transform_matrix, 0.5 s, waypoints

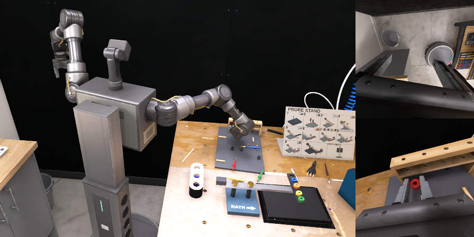R 615 -511 72, 88 20 -44, 22 -98 0, 25. L 308 576 344, 0 0 -100, 0 -100 0, 110. Base. Camera -1000 -755 1083, 79 32 -51, 39 -92 2
right matrix: 0.428 0.220 0.877 0.615 0.096 -0.976 0.198 -0.511 0.899 -0.001 -0.439 0.072; gripper: 0.025
left matrix: 1.000 0.000 0.000 0.308 0.000 -1.000 0.000 0.576 0.000 0.000 -1.000 0.344; gripper: 0.110
base: 0.000 0.000 0.000

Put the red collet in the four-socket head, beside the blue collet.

right matrix: 0.698 -0.145 0.701 0.541 -0.224 -0.974 0.021 -0.581 0.680 -0.172 -0.712 0.089; gripper: 0.022
left matrix: 1.000 -0.001 0.000 0.308 -0.001 -1.000 0.000 0.576 0.000 0.000 -1.000 0.344
